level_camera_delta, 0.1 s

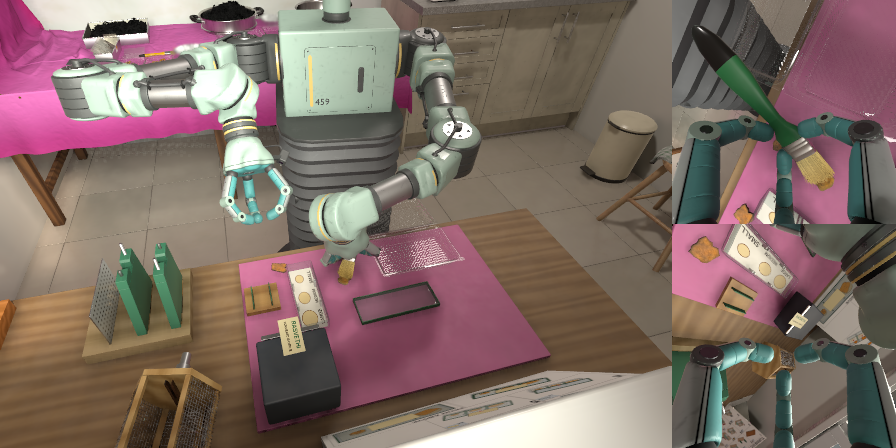R -131 487 540, 21 74 -64, 32 -67 -67, 27, tips 0 -21 133, 19 11 132, -19 10 133. L 37 644 634, 13 84 53, 93 8 -36, 30, tips 0 25 132, 17 -11 130, -21 -12 131. Base. Camera 688, 1 67 74, 100 -1 0

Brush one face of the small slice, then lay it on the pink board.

R500500500500500500501t500500500i500500500m500500500 L503494510500500500485t500494497i499503498m502505498 B500500500
